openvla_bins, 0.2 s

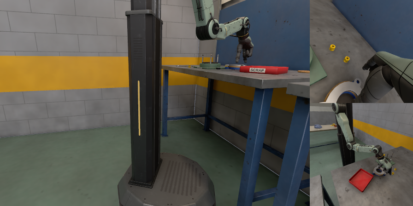R 623 -304 1235, -2 97 26, 78 -15 61, 81, tips 19 -13 147, 20 120 150, 7 53 92, -13 49 79. Base. Camera 942, 1 -97 -26

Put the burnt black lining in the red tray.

128 128 128 128 128 128 178 128 128 128 128 128 128 128 128 127 128 128 128 128 128 128
